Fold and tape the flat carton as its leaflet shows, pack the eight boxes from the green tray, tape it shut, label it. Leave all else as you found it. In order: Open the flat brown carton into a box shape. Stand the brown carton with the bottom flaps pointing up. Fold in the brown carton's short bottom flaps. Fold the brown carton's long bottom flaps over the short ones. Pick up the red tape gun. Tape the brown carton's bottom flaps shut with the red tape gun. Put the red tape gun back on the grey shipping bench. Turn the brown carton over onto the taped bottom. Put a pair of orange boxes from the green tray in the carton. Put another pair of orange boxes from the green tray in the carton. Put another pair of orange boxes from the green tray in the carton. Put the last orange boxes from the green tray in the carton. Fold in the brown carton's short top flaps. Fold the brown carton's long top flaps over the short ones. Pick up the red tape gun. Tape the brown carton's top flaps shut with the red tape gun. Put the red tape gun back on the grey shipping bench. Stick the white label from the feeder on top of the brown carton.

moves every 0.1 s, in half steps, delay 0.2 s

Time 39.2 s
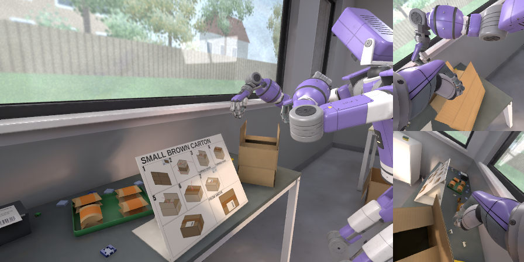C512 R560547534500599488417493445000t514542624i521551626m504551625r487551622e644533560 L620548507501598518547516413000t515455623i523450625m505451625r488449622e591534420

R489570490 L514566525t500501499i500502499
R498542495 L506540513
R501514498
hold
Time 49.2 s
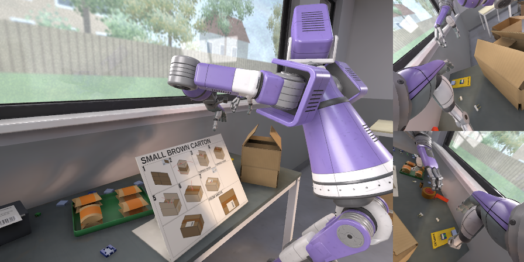C512 R574541573482598496402482501074t514501623i522589628m504592626r488591622e663538553 L529558522508599509456511411096t515536606i521370607m504370608r487369604e494498427

R546490508502504505500t501501501i500504498 L410544477496520505500e498532489
R544490508500504504500i499503497 L416552479498518506500
R544490508501504503500 L422562482498518506500
R542490507501504503500i500502497 L425574483499516504500
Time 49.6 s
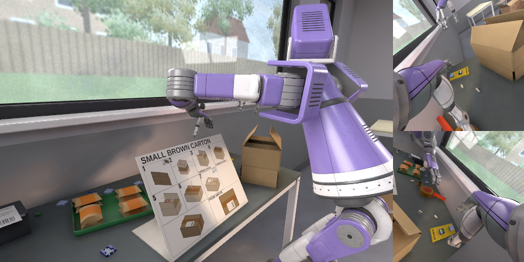C512 R583539574479598499402479504075t515501624i521590628m504592626r488591622e673537550 L510567517506600506444508418096t515536606i521370607m504370608r487369604e494506424

R538492506501502503500i500501498 L433582484499514504500
R538492508501502503500 L435590485499514504500
R538492508502504505500 L439594486498512506500e508546535
R534492506 L445588488498510506500e511542540
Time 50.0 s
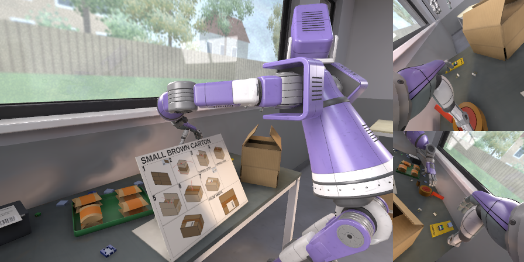C512 R592537576477597500403477506075t515502624i521591625m504592626r488591622e682534547 L495584513505600504435506424096t515536606i521370607m504370608r487369604e495517428

R528494504501502503500 L455572490499510504500e513540539
R520494503 L467554492499508502500e512532532
L482526496e507514515
hold
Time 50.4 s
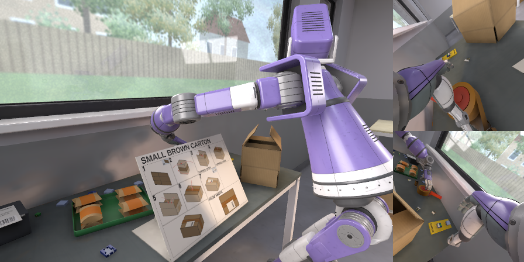C512 R598536577474597502404474508075t515502624i521591625m504592626r488591622e688533544 L485600511503600503430504429096t515536606i521370607m504370608r487369604e497525436

hold
hold
hold
hold
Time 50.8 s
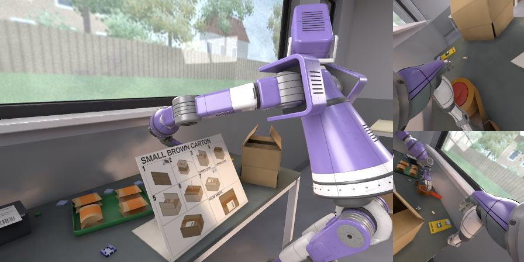C512 R598536577474597502404474508075t515502624i521591625m504592626r488591622e688533544 L485601511503600503429504429096t515536606i521370607m504370608r487369604e497526436

hold
Le498486506
Le497478509
L499500502
Le500490506
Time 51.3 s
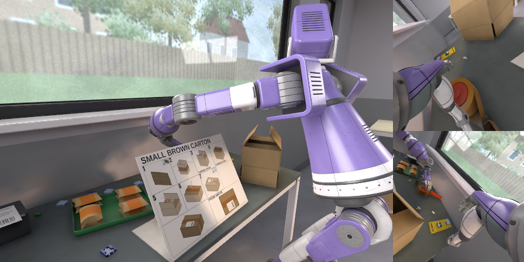C512 R598536577474597502404474508075t515502624i521591625m504592626r488591622e688533544 L485601511503600503429504429096t515536606i521370607m504370608r487369604e497523437

hold
hold
hold
hold
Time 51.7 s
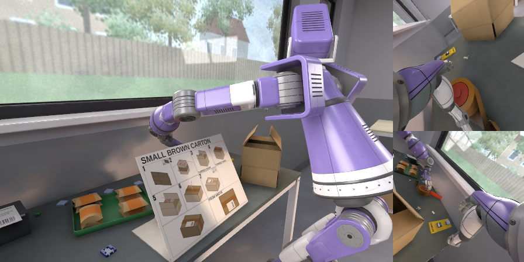C512 R598536577474597502404474508075t515502624i521591625m504592626r488591622e688533544 L485601511503600503429504429096t515536606i521370607m504370608r487369604e497522438

L496516505t500498503i500502502m500502502r500502502
L492532510t500496506i500505505m500505505r500505504e513534522
L490540511t500496505r500505504
L490540509t500497503i500504503m500504503r500504503
L490536511t500495502i500504502
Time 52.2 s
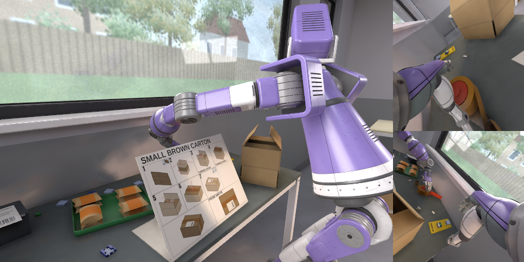C512 R598536577474597502404474508075t515502624i521591625m504592626r488591622e688533544 L484605512503600503429504429096t515533610i521373610m504373611r487373607e499528442

L490534509t499500500i500501501
L493522506t500498500i500502501m500501500
Lt500493504i500505503m500503502
Lt500501500i500501500m500499500
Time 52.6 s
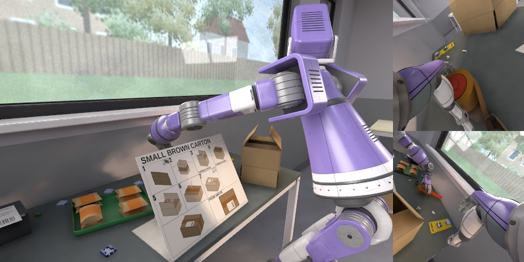C512 R598536577474597502404474508075t515502624i521591625m504592626r488591622e688533544 L482612514503600503429504429096t515530612i521377612m504376613r487375609e504534449

L500500500t500497502i500502501m500501500
Lt500504499i500499501m500502502r500501502
Lt500498501i500501502m500504503r500504503
L501500503i500503503m500503504r500504504
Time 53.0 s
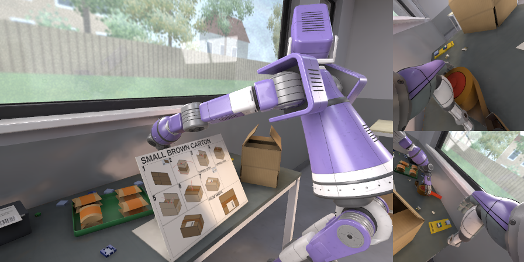C512 R598536577474597502404474508075t515502624i521591625m504592626r488591622e688533544 L481613514503600503429504429096t515528614i521380614m504377614r487375609e504534449

L503500503t500497501i500501500m500504503r500505504
Lt500499501m500505504r500505503
L502502501i500499499m500506504r500506504
L502500501m500505503r500505503
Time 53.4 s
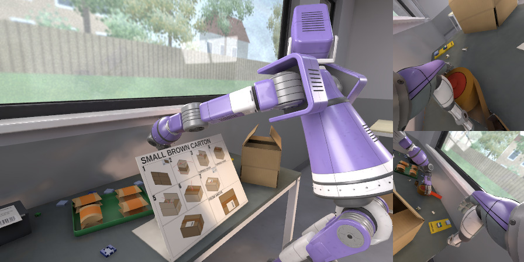C512 R598536577474597502404474508075t515502624i521591625m504592626r488591622e688533544 L482613514503600503429504429096t515526615i521380615m504381618r488380614e504534449

L504500501t500498501m500506503r500504503
Lt500496502m500505503r500505503
L501500503t500495503m500505503r500505503
Lt500495503m500499500r500505503
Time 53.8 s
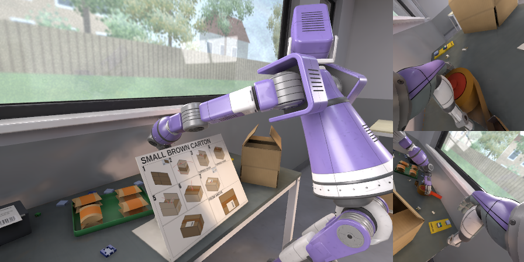C512 R598536577474597502404474508075t515502624i521591625m504592626r488591622e688533544 L482613515503600503429504429096t515524616i521379615m504388622r488386618e504534449

Lm500499499r500505502
Lt500497502r500505501
Lt500498501r500501500
Lt500495503r500499500
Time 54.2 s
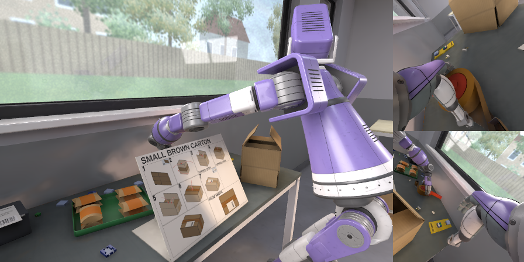C512 R598536577474597502404474508075t515502624i521591625m504592626r488591622e688533544 L482613515503600503429504429096t515519619i521379615m504388623r488393621e504534450

Lt500495503
Lt500495503
Lt500492502i500504502m500503501r500497499
Lt500475504i500512505m500509502
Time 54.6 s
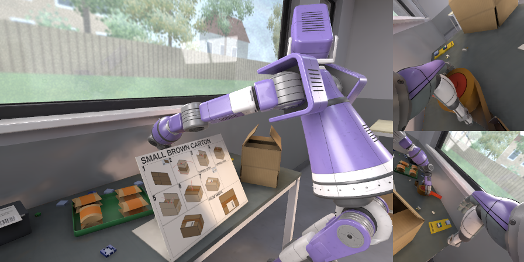C512 R598536577474597502404474508075t515502624i521591625m504592626r488591622e688533544 L482613515503600503429504429096t515516622i521379615m504388623r487391621e504534449

Lt501460503i499519507m500514502r500500499
Lt501461501i499519506m501517502r500504501
Li499516505m501518502r501508502
Lt500468501r501510503
L501498498r501508502
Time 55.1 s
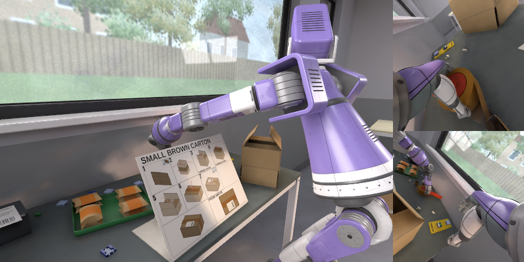C512 R598536577474597502404474508075t515502624i521591625m504592626r488591622e688533544 L482613515503600503429504429096t516504624i521387618m503389623r487391620e504533450

L501474498r501506502
L503446499
L514414497501498503500t498467500r501504501
L532400488501496503500
L549396482504494501500
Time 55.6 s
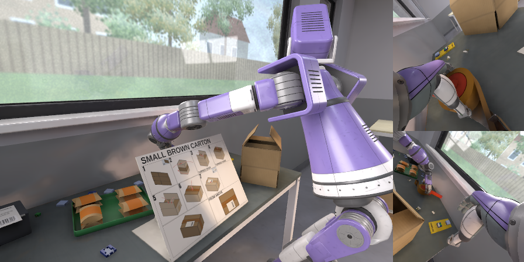C512 R598536577474597502404474508075t515502624i521591625m504592626r488591622e688533544 L483606515502600502429503429096t517504624i521387618m503389623r487392621e499527442

L561402480506492502500t497467500r501505501
L565406479506492502500
L568402478506492502500t497467500r501506502
R499496502502502501500 L566404482506492502500r501508502e498446442
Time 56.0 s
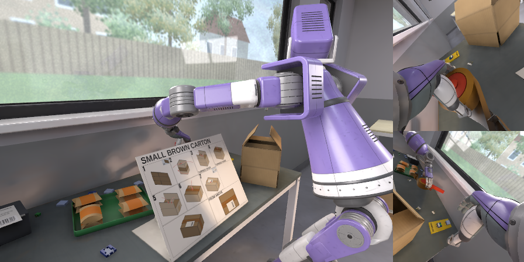C512 R598536577474597502404474508075t515502624i521591625m504592626r488591622e688533544 L493585511499600505433503426096t516504624i521387618m503389623r487392620e494513424

R499492502506502502500 L566408490506492502500e501450456
R492478504511504504500 L565408509509492505500r501507502e503450474
R487464506518506504500 L565410526514492509500
R484454509521508506500 L562414540515490510500
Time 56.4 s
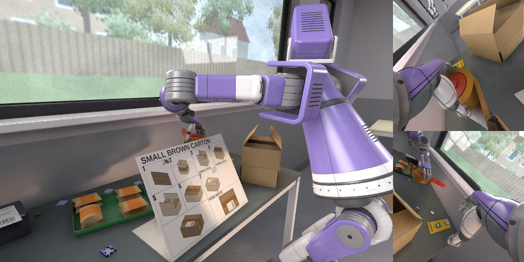C512 R598534577473596505404473508075t515502624i521591625m504592626r488591622e688533544 L507566508496600509438505422096t516504624i521387618m503389623r487392620e494503415

R482452508523508506500 L562416544517490513500
R480450508525508507500 L562414546517490513500
R479450509524508509500 L564414547517492513500e510444536
R479450509524508509500 L565422550520492514500t496468500i499514504m502518502r502507502e514440542
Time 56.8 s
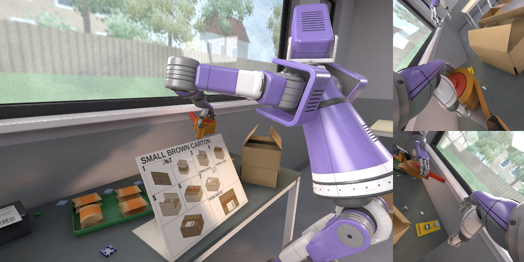C512 R594525580470593521406468509075t515502624i521591625m504592626r488591622e686529546 L519548517486597519443508418096t516504624i521387618m503389623r487392620e495493419

R479448509525508507500 L568430553522490517500
R478442509529508509500 L577440558527490520500
R477444511529510509500 L580454561530490524500
R477442511531510509500 L583458565533490525500
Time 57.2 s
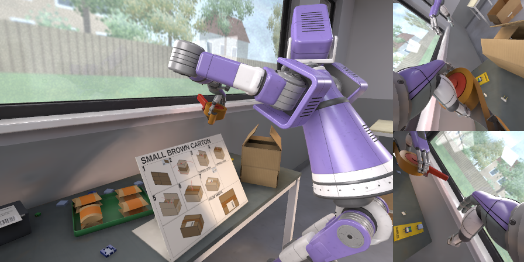C512 R589513582467586539408461508075t515502624i521591625m504592626r488591622e682528550 L532532528474591531447513416096t515504624i522387618m504389623r487391620e499482430

R477442511528510510500 L582458567534490523500
R479450509524508509500 L568464557529492519500e537490590
R483460506519506507500 L554472544522494517500
R490478503512504502500 L530482524513496511500
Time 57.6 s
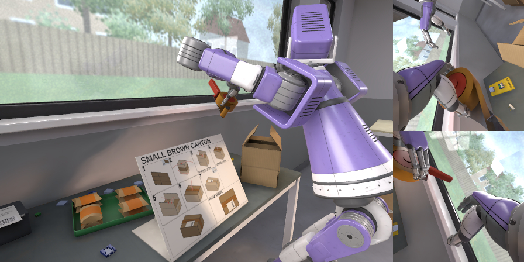C512 R584501585465574558411454506075t515502624i521591625m504592626r488591622e676526553 L549524542456577547450523416096t515504624i522387618m504389623r488391620e505478450

hold
L498498499502500501500
Lm500519502r501509502
hold
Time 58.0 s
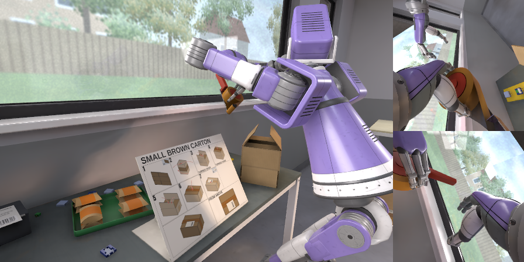C512 R583497586466569564412452504075t515502624i521591625m504592626r488591622e674526554 L554520547450570551451526417096t515504624i522387618m504389623r488391620e508478455

B495497506
B487492517
Lt497469500r502510503 B478486530
B470480541
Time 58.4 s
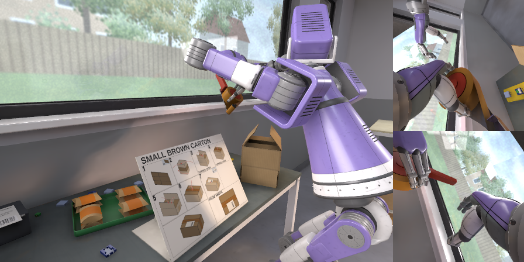C512 R582497586465569564412452503075t515502624i521591625m504592626r488591622e674526554 L553521546450570551451526417096t515504624i522387618m504389623r487392620e510478452

B462475551
Lt496469500r502507502 B456470559
B450465568
B447463572
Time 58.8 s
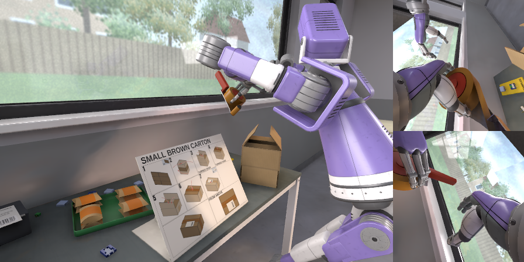C512 R579497576457569559412452492075t515502624i521591625m504592626r488591622e675526556 L556521533444570545462526411096t516504624i522387618m504389623r487392621e527478432

B444461577
B444461577
B443459579
B445461577
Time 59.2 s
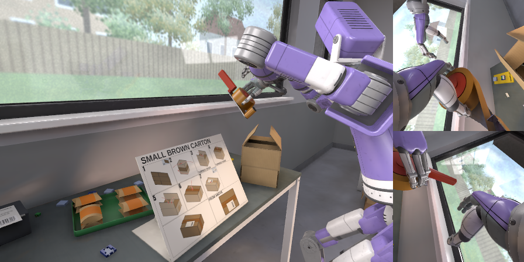C512 R579497558446569548416452474075t515502624i521591625m504592626r488591622e675526560 L565520511436570532482527405096t516504624i522387618m504389623r488392621e558478406

B449464571
B452466566
B457471558
B464476548
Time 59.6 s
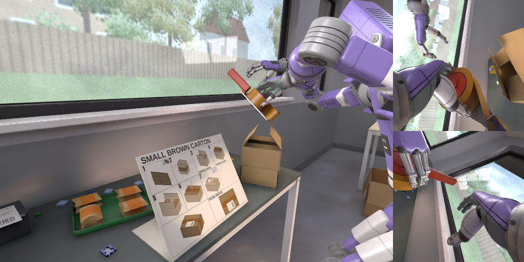C512 R581497540436569535424452456075t515502624i521591625m504592626r488591622e675526563 L578520491431570517503527404096t516504624i522387618m504389623r488392621e594478388

B472482538
B481488526
B490494514
hold
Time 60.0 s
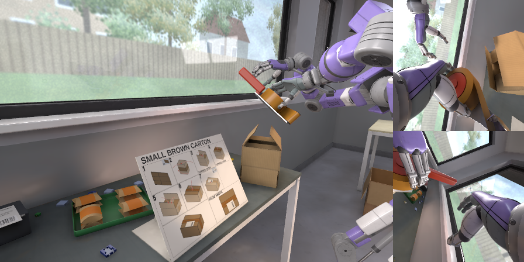C512 R586497530432569526431452446075t515502624i521591625m504592626r488591622e675526565 L589520482429570507516526405096t516504624i522387618m504389623r488392621e615478381

Lt495470500i498513504m501519502r502509502
hold
hold
hold
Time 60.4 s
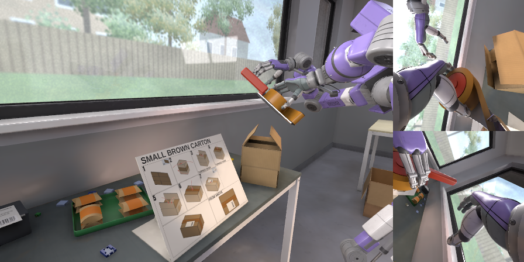C512 R585497529432569525431452445075t515502624i521591625m504592626r488591622e675526565 L589521480429570506518526405096t516504624i522387618m504389623r488392621e616478381

Lr502510503
hold
hold
R490492492499500497500 L489498507493508506500r502508502
R477484483498500493500 L477498515486514514500
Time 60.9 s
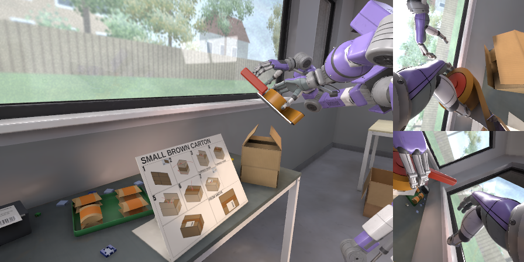C512 R585497529432569525431452445075t515502624i521591625m504592626r488591622e675526565 L589521480429570506518526405096t516504624i522387618m504389623r488392621e616478381

R463476473499500491500 L464500521480522520500
R456472469499500491500 L458500527476528523500
R455470466500500489500 L454500528474530524500
R457470465498500489500 L456498526474528524500e507476528
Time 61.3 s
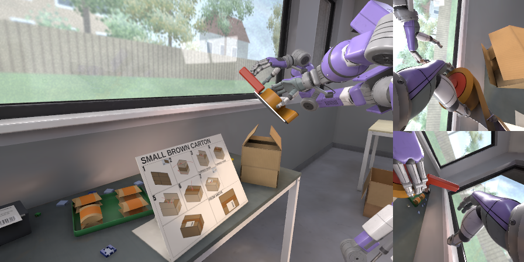C512 R580494525436572525429455446075t515502624i521591625m504592626r488591622e662522560 L584521484423563508504516401096t516504624i522387617m504389623r488392621e616476384

R457470467498500489500 L454498526474528524500e508474531
R454474468499500491500 L456498526476528525500e509474533
R455494479498500493500 L465500519480522520500
R458516493500500496500 L478498513487514512500
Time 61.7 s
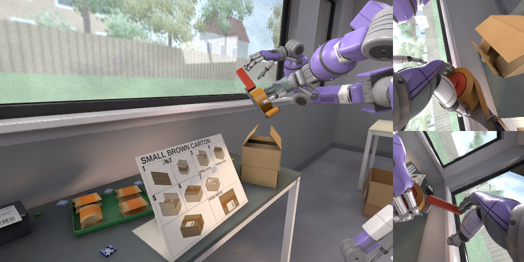C512 R571488518442578524425461446075t515502624i521591625m504592626r488591622e649515552 L573520490415551513482496402096t516504624i522387617m504389623r488391621e617471390

R464530504
R474532507 L499498502499502502500
R485522505
hold
